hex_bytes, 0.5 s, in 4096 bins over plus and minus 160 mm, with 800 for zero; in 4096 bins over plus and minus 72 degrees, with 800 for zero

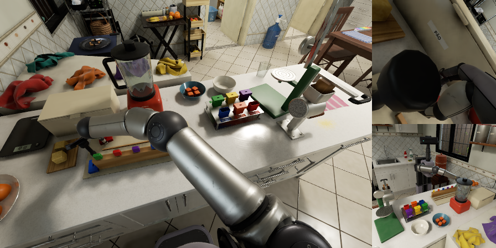R -355 539 365, -1 100 0, -45 0 89, 30, tips 12 16 105, 20 59 106, 6 59 105, -9 34 55. Base. Head -16 50. Camera 563, 0 77 64, 100 0 0

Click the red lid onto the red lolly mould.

7B87F2655800800800D7281D90179B7ED77C7DB8007777CE8008017D4800800800800800
